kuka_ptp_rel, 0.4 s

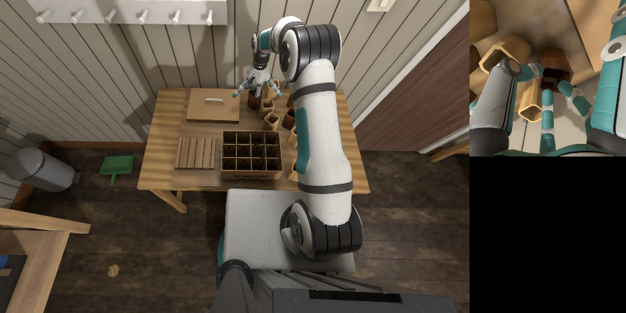R joints -10 55 73 0 52 6, 707 112 143, 0 0 -100, 100 7 0, 32, tips 0 -24 147, 109 -35 133, 14 19 147, -14 19 147, -109 -35 133. Torso joints 759. Base. Camera 4 190 902, 42 2 -91, 4 -100 0

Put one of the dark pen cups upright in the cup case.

PTP_REL {A1 0.01, A2 0.81, A3 0.00, A4 0.00, A5 -0.81, A6 -0.01}
GRIP(31.9)
